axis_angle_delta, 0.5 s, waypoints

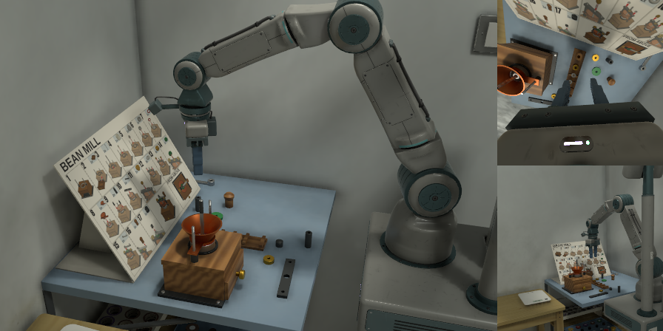R 570 24 189, 0 0 -100, 38 -92 0, 39. Camera 169 1090 767, 23 -86 -46, -97 -26 1

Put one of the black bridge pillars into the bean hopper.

position: 3.7 -9.6 -11.3; rotation: -0.61 -0.71 0.34 0.2; gripper: 3.0
